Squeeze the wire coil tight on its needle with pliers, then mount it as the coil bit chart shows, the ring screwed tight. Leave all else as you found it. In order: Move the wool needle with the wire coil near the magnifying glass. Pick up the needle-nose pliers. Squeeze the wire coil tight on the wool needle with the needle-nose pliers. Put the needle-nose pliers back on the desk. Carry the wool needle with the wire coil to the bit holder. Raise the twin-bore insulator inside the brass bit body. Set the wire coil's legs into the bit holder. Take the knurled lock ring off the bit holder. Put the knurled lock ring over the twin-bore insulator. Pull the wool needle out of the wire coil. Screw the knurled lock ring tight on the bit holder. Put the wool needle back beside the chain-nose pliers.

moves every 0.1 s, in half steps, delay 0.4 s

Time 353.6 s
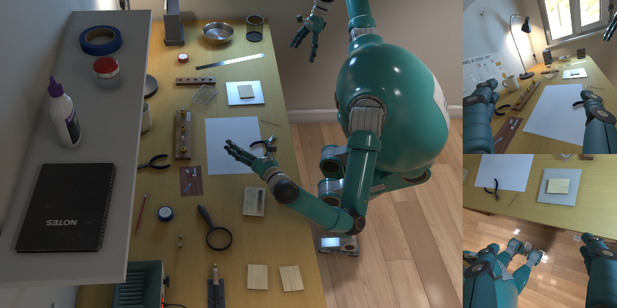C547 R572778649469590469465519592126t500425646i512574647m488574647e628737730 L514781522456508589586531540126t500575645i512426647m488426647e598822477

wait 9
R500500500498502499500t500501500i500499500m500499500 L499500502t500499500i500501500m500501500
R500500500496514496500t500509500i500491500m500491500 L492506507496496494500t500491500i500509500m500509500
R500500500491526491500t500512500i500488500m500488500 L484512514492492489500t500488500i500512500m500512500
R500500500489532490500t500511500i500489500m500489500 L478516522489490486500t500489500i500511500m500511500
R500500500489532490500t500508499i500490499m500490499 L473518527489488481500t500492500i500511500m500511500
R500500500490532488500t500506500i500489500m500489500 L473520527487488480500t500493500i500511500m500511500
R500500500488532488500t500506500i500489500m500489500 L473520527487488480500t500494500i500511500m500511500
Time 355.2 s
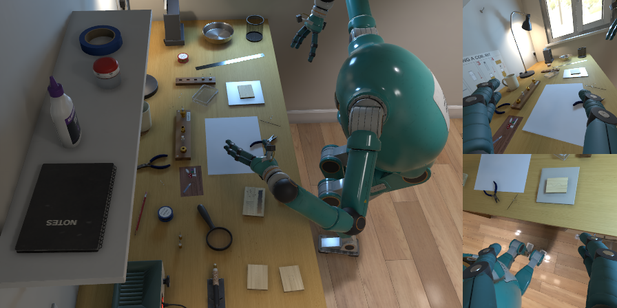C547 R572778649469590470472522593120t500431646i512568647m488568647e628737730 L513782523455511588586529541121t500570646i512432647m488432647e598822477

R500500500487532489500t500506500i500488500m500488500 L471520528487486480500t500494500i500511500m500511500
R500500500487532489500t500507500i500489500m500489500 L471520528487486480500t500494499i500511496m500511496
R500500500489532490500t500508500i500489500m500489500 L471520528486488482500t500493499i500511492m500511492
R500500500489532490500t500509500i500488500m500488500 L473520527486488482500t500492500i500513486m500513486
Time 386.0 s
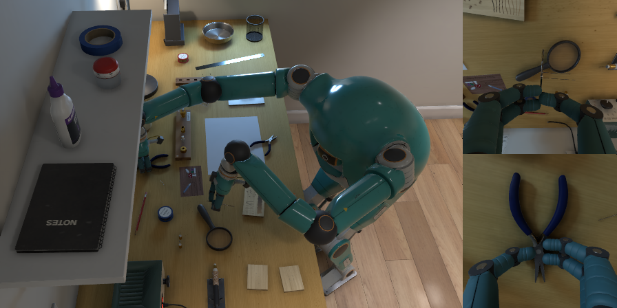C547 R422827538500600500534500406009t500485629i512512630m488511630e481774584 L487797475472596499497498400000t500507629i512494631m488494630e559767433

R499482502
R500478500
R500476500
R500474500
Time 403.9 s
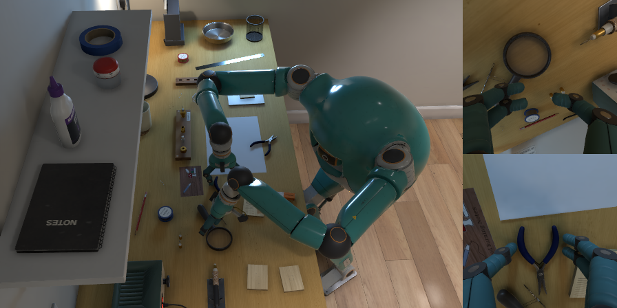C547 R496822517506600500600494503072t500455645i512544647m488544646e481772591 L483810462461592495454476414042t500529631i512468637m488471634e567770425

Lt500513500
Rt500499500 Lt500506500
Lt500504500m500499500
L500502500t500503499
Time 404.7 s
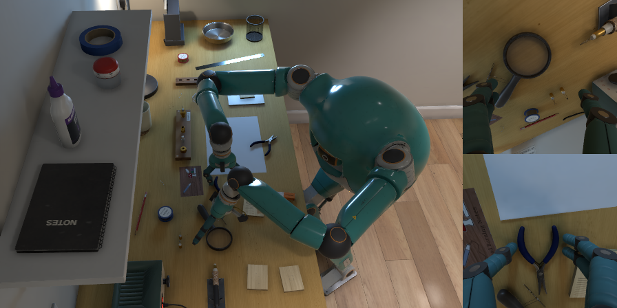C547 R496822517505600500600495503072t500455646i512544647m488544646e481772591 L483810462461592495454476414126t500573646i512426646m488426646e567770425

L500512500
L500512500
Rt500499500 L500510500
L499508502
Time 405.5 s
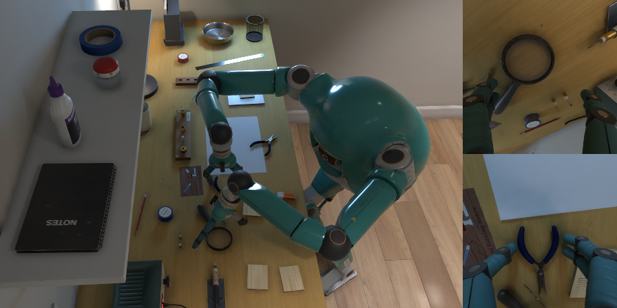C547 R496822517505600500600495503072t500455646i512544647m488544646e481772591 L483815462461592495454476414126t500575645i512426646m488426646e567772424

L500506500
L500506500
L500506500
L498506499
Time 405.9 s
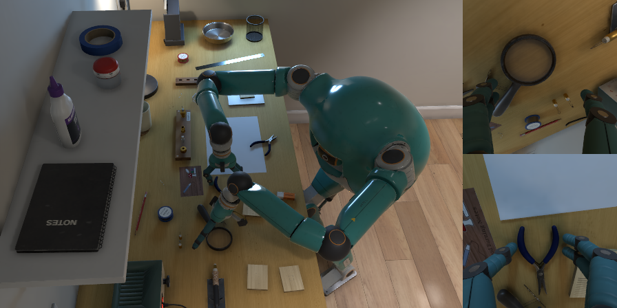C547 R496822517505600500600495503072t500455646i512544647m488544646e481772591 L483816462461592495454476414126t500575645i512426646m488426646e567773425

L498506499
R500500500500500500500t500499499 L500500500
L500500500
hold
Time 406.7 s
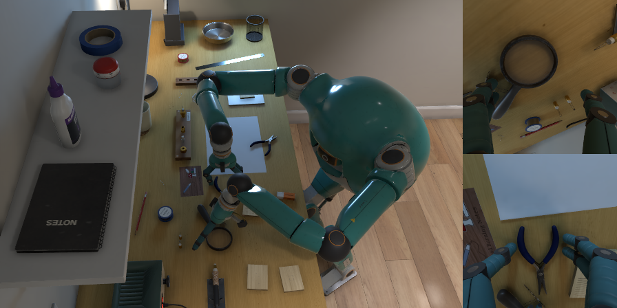C547 R496822517505600500600495503073t500454645i512544647m488544646e481772591 L483817462461592495454476414126t500575645i512426646m488426646e567774424

L504500502499498502500i500501500
L510500503499496502500
L515502505497492501500
L520502505498488499500
L523502507500486500500i500498500
L523502507500484500500
L523502507500480500500
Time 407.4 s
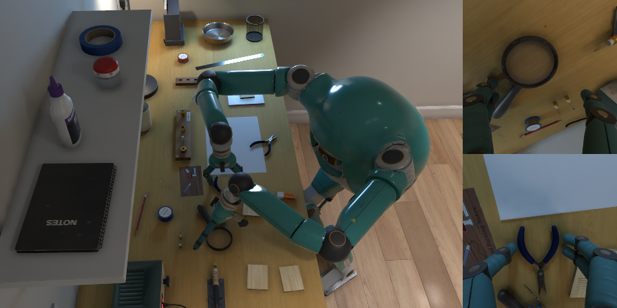C547 R496822517505600500600495503072t500455646i512544647m488544646e481772591 L484817462461592494456475414126t500575645i512427647m488426646e568774424

L523504507500478500500i500499500
L523504507500478500500
L521504508498478499500
L518504509498478499500i500498499
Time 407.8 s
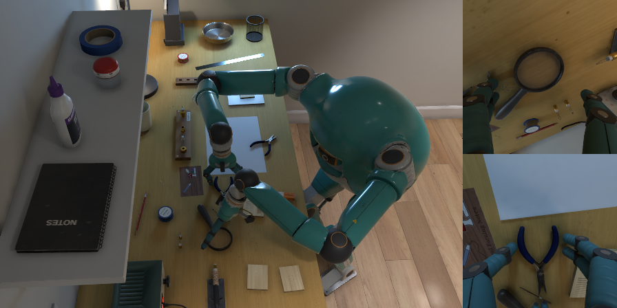C547 R496822517505600500600495503072t500455646i512544647m488544646e481772591 L488817463461592490465475410126t500575645i512426647m488426646e569774423

L515504510500480500500
L512504508500486500500
Li500497498
L500500500
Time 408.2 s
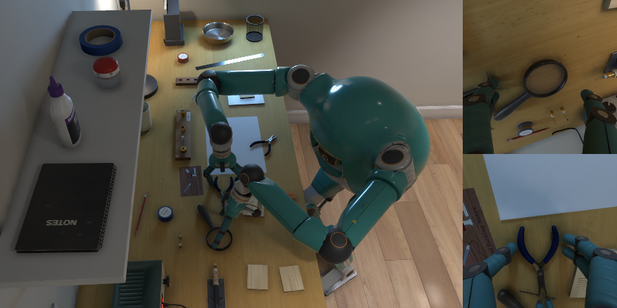C547 R496822517505600500600495503072t500455646i512544647m488544646e481772591 L493817465463592484480475405126t500575645i512427647m488426646e568775424

L497496496498500499500i500497499
L497486492i500499500
L496476489i500501500
L495478491i500502501
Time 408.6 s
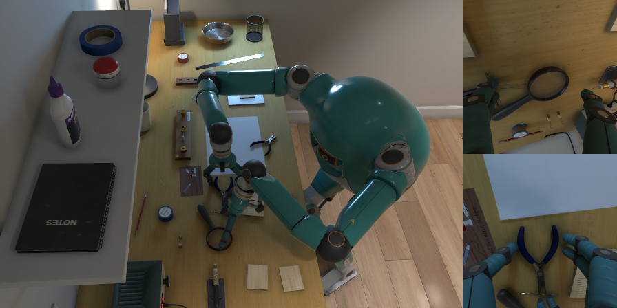C547 R496822517505600500600495503072t500455646i512544647m488544646e481772591 L496817466465592480490476403126t500575645i512427647m488426646e567775425

L497490496
hold
hold
R498500499t500504495i500495493m500495493 L498500504501500498500t500495500i500506500m500506500
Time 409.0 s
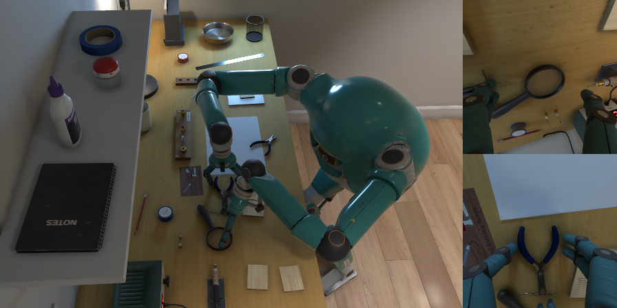C547 R496822517505600500600495503072t500455646i512544647m488544646e481772591 L495815464466592480490475404126t500575645i512425646m488426646e567774425

R496498500t500505493 L498498508502498496500t500488500i500512500m500513500
Ri500496493m500495493 L496498512504496496500t500488500i500511500m500512500
Rt500504494i500499497 L495498511504496496500t500490500i500511500m500512500
Rt500502500i500499500m500499500 L496496512503496495500t500493500i500511500m500512500
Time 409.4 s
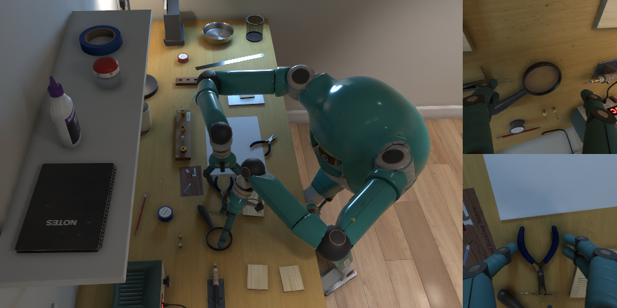C547 R496822517505600500600495503071t500455646i512544646m488544646e481772591 L495813464466592480490475404126t500575645i512426647m488426646e567773424

Rt500499500i500499498m500499498 L496496513504494493500t500495500i500511500m500512500
Rt500501500i500499500m500500499 L494496517505494494500t500495500i500511500m500512500
Rt500502501i500497499m500498499 L494496517505494494500t500493499i500511498m500512494
R501500503t500500499i500500499m500500499 L494496517505494494500t500492499i500511494m500512490
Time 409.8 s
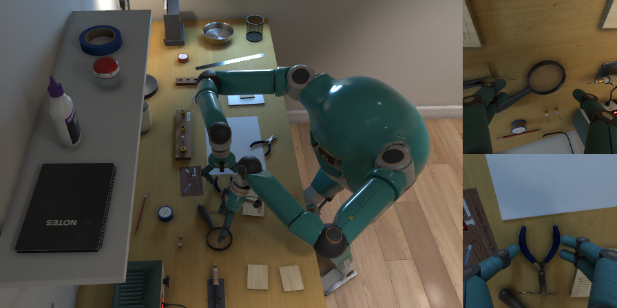C547 R495822517505600500600495503059t500462638i512538639m488537638e481772591 L494813466469593481492478403103t500561646i512441647m488442647e565773426

R502500505t500500499i500500499m500499500 L495496515505494494500t500491499i500512488m500513485
R502500505t500503498i500498499m500497499 L494496517505496494500t500491498i500512486m500511489
R502500505t500500498i500500499m500501500 L494496517505496494500t500491494i500511490m500511494
R501500507 L494498517506494492500t500491491i500511495m500510498
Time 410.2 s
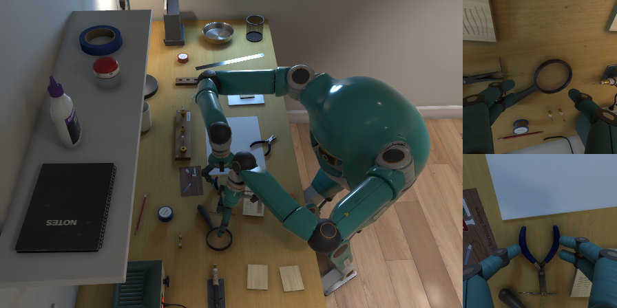C547 R495822517505600500600495503056t500463638i512536638m488536637e481772591 L493812470475595483495482402080t500553646i512455646m488458644e562772430

R501500507m500502500 L495500515506494492500t500487486i500510498m500513499
R501500507i500501500 L495502515505494494500t500489490i500512500m500505500e489488513
R502500505 L495502515505494494500t500491494i500505500m500505500e489484513
L493500514505494494500t500494498i500505500m500504500e489484513
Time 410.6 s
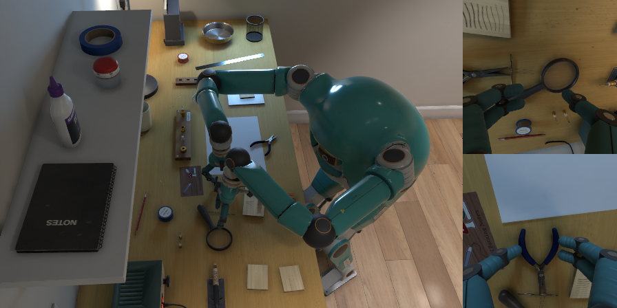C547 R495822519505600500600495503054t500464636i512535637m488535637e481772592 L492811474480597486498486401053t500542642i512470632m488473631e559771433

L495502515505494494500t500495500i500503500e488488514
L495504515505494494500t500494500m500502500e488494516
L495504515506494492500t500493500
L495506515506496492500t500494500
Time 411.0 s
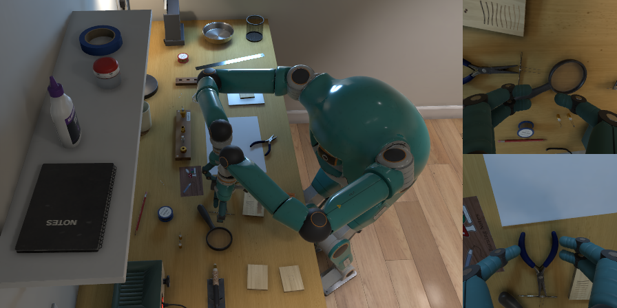C547 R496822520505600500600495503057t500462636i512536637m488537637e482772593 L491811477486598490502490401031t500529630i512481631m488481631e556769436

R499500502 L495504515505496494500t500495500
L496506513505494494500t500499499i500502499m500501499
L494506513504494496500t500498498i500503498m500503499
L494506513504496496500t500500499i500501500m500501500
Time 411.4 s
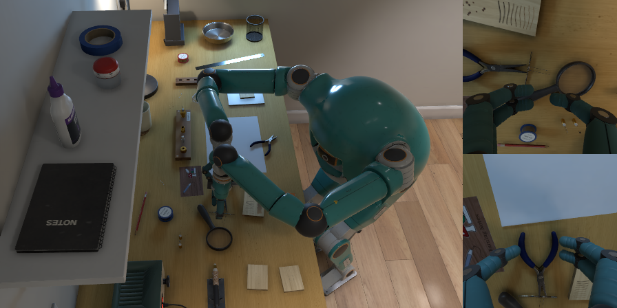C547 R496822520505600500600495503057t500462636i512536637m488537637e482772593 L490812480492599493506494400021t500521630i512483631m488484631e554768440

L495506511504496496500t500499501m500499501
L497506510i500499501
L498506508502498496500t500499501i500499500
L497506505502498496500
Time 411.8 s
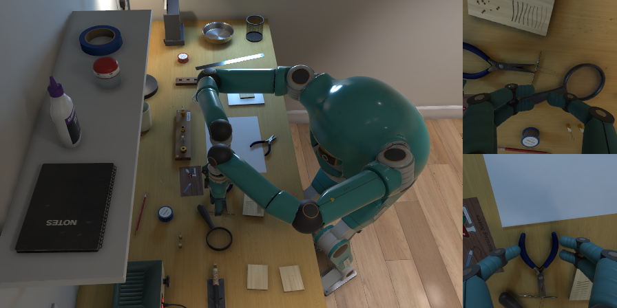C547 R496822520505600500600495503057t500462636i512536637m488537637e482772594 L489814483496600497510497401016t500518628i512485630m488485630e552769443

L497506505502498496500
L499508506
L498508504
L499508502
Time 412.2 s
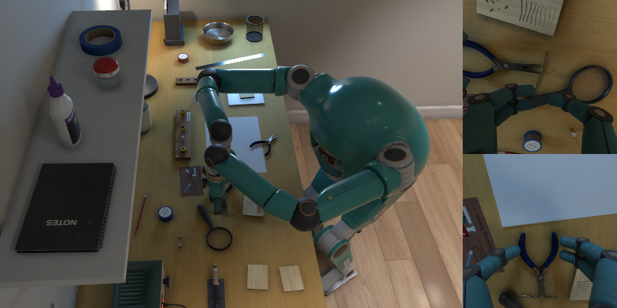C547 R496822520505600500600495503057t500462636i512536637m488537637e482772594 L488815485499600499512499401016t500517630i512484631m488484631e550769445

L500506500
L500506500
L500506500
L499506502
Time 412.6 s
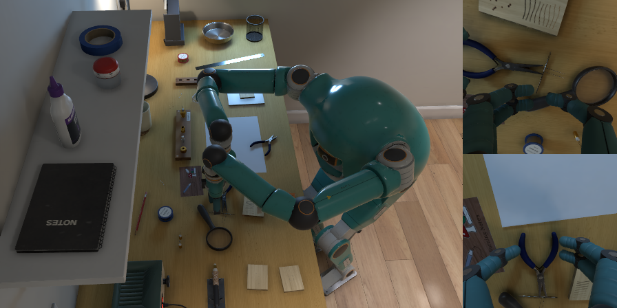C547 R496822520505600500600495503057t500462636i512536637m488537637e482772594 L488816486500600499512499401016t500517630i512484631m488484631e550770447

L499504502
L500504500
L502504501
hold
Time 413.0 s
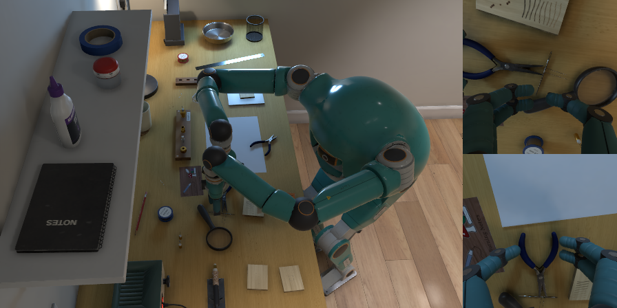C547 R496822520505600500600495503057t500462636i512536637m488537637e482772594 L488818486500600499512499401016t500517630i512484631m488484631e550771447

hold
hold
L498516499502500501500
L498530499502502501500
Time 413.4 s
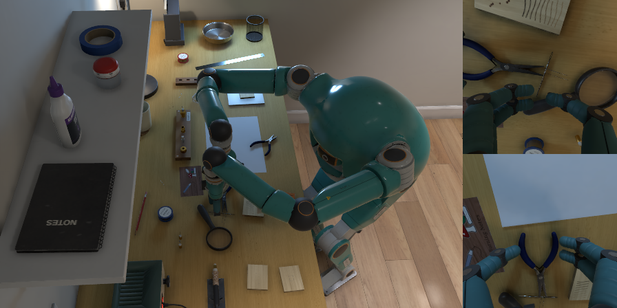C547 R496822520505600500600495503057t500462636i512536637m488537637e482772594 L488819487500600499512499401016t500517630i512484631m488484631e550771447

L498534499
L498530499
L500520500
L500508500
hold
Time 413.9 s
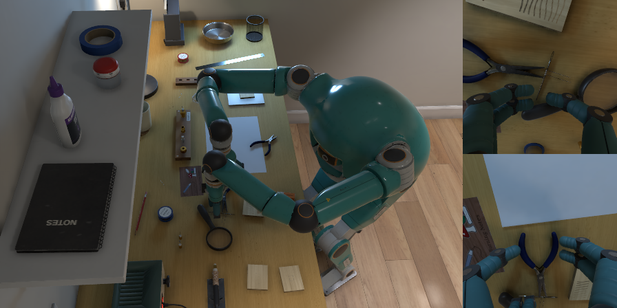C547 R496822520505600500600495503057t500462636i512536637m488537637e482772594 L488822487500600500512500401016t500517630i512484631m488484631e550773447

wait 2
L500502500
L500506500
L500508500
L500506500
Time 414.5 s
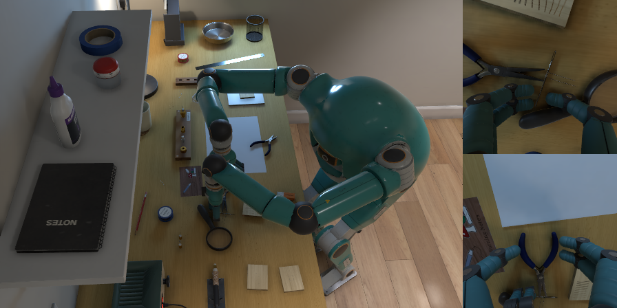C547 R496822520505600500600495503057t500462636i512536637m488537637e482772594 L488826486500600500512500401016t500517630i512484631m488484631e550775447

L500500500
hold
hold
hold
hold
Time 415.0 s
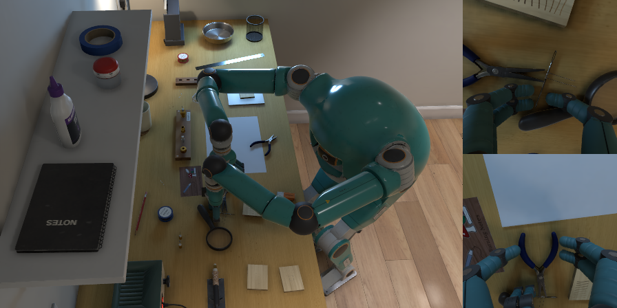C547 R496822520505600500600495503057t500462636i512536637m488537637e482772594 L488827486500600500512500401016t500517629i512484630m488484631e550776447

hold
L501500498t500495500i500505500m500505500
L500502496
L501502494i500505500m500505500
L502502492t500497500i500505500m500505500
L502502492t500497500i500505500m500505500
Lt500497500i500505500m500505500
Lt500497500i500505500m500505500
Lt500496500
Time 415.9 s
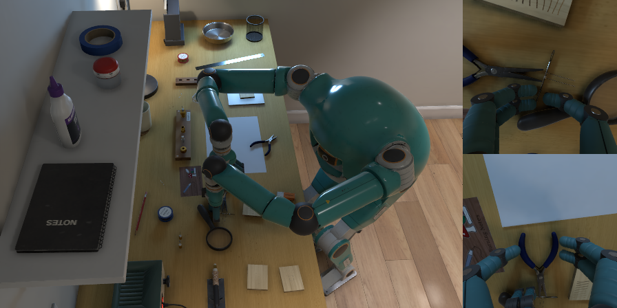C547 R496822520505600500600495503057t500462636i512536637m488537637e482772594 L488827486500600500512500401007t500512629i512488630m488488631e551776446

Lt500496500
Lt500499499i500501499m500501499
Lt500498498i500502498m500503498
R500498500 L500502500
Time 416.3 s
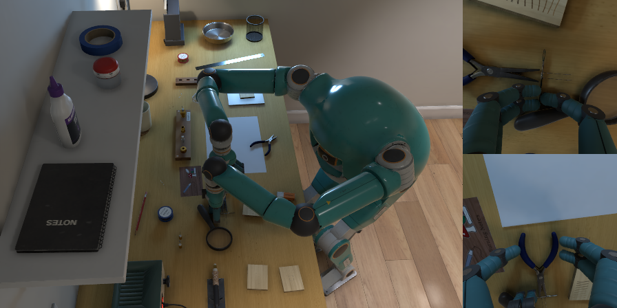C547 R496822520505600500600495503057t500462636i512536637m488537637e482772594 L488827485500600500512500401000t500509629i512494630m488494631e551776445

R500494500 L502498501t500497498i500503498
R501490498 L504494502i500503499
R499486497 L504490502
R500484496 L502488501
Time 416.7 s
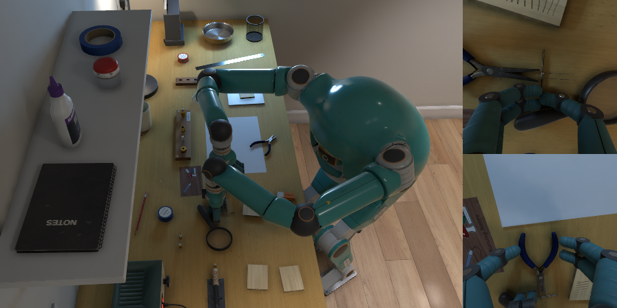C547 R496822520505600500600495503057t500462636i512536637m488537637e482772594 L488827485500600500512500401000t500508629i512495630m488495631e551776445

R500484496 L501488503
R501486494 L500488504500502500500
R501488494 L498486508501504503500
R501490494 L497488510500506504500
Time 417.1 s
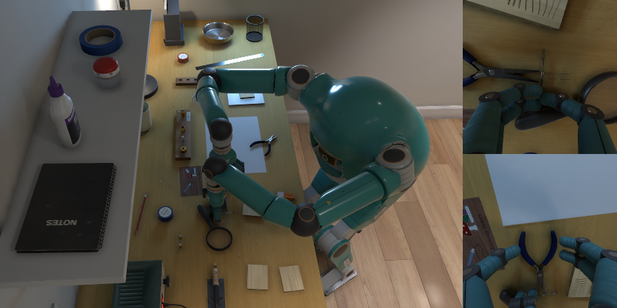C547 R496820520506600500600494503057t500462636i512536637m488537637e481771593 L489826485500600500512500401000t500508629i512495631m488495630e551775445

R500490491 L496494512500508504500
R499492493 L496498512498508504500
R500496496 L498500508499506502500
L497500505
